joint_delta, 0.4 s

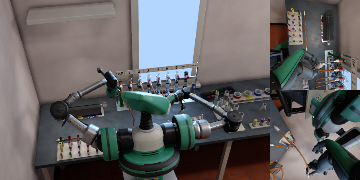R joints 49 85 -34 128 -13 64 15, 365 -103 282, 40 90 -16, -92 40 -2, 36, tips 15 21 124, 24 73 125, 7 72 125, -10 40 66, -22 39 59. L joints 149 54 -100 121 -74 84 12, 473 110 355, 64 -57 -51, 13 -58 81, 9, tips 13 -34 124, 24 -58 126, 6 -58 125, -10 -42 56, -22 -41 51. Torso joints 172. Base. Camera -1020 227 1520, 78 -12 -62, -17 -99 -2

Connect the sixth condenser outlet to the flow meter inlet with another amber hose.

R493496496494510491488500t500500500r500501500l500500500 L489526515543421382423491t504479492i498511496m500509495r500501501l500500500 B500500500
